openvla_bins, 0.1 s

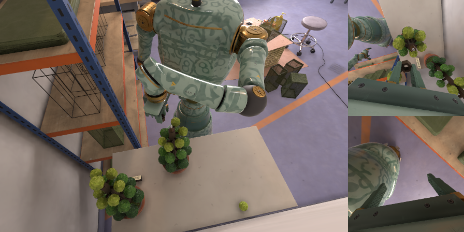R -108 -68 1515, 6 56 83, -87 -38 32, 110. L -46 2 645, 5 55 84, -33 80 -50, 24. Base. Camera 1715, -5 -55 -83

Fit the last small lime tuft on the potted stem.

128 128 128 128 128 128 255 132 131 127 128 128 128 38 128 128 128
